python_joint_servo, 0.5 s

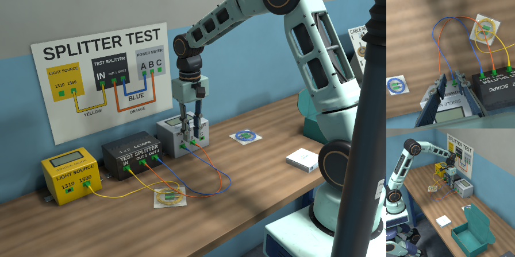R joints -6 27 7 95 -4 58 7, 532 103 112, 2 1 -100, -13 99 0, 28. Torso joints 314. Base. Camera -343 555 617, 79 -41 -45, -48 -88 -4
arm.servo_j([-0.103, 0.465, 0.129, 1.660, -0.066, 1.004, 0.119])
arm.gripper.move(0.028)
torso.move(0.314)
base.move(0.000, 0.000, 0.000)

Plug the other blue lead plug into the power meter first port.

arm.servo_j([-0.086, 0.242, 0.142, 1.816, -0.031, 1.085, 0.104])
